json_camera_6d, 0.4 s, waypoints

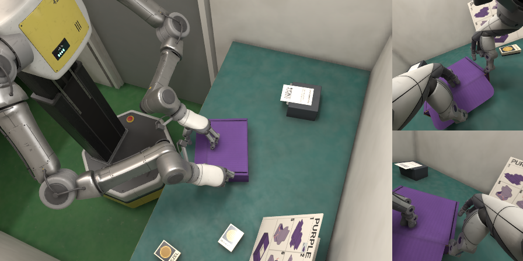R 76 151 1171, 20 18 96, 96 14 -23, 43, tips 12 11 130, 16 92 132, 7 47 80, -11 43 72. L 17 49 1228, 13 64 75, -97 -6 22, 68, tips 12 -8 134, 26 -94 136, 7 -92 134, -11 -43 72. Base. Camera 1188, -13 -47 -87
{"right": {"position": [0.076, 0.151, 1.171], "rotation": [0.176, -0.973, 0.148, 0.964, 0.140, -0.226], "gripper": 0.043, "thumb": [0.012, 0.011, 0.130], "index": [0.016, 0.092, 0.132], "middle": [0.007, 0.047, 0.080], "ring": [-0.011, 0.043, 0.072]}, "left": {"position": [0.017, 0.049, 1.228], "rotation": [-0.188, 0.762, -0.620, -0.974, -0.064, 0.217], "gripper": 0.068, "thumb": [0.012, -0.008, 0.134], "index": [0.026, -0.094, 0.136], "middle": [0.007, -0.092, 0.134], "ring": [-0.011, -0.043, 0.072]}, "base": [0.000, 0.000, 0.000]}

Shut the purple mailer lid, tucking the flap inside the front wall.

{"right": {"position": [0.077, 0.155, 1.179], "rotation": [0.174, -0.974, 0.144, 0.962, 0.137, -0.237], "gripper": 0.044, "thumb": [0.012, 0.009, 0.131], "index": [0.016, 0.091, 0.132], "middle": [0.007, 0.047, 0.081], "ring": [-0.011, 0.044, 0.072]}, "left": {"position": [0.016, 0.039, 1.210], "rotation": [-0.170, 0.765, -0.621, -0.985, -0.105, 0.140], "gripper": 0.068, "thumb": [0.011, -0.008, 0.134], "index": [0.026, -0.094, 0.136], "middle": [0.006, -0.093, 0.138], "ring": [-0.011, -0.043, 0.071]}, "base": [0.000, 0.000, 0.000]}
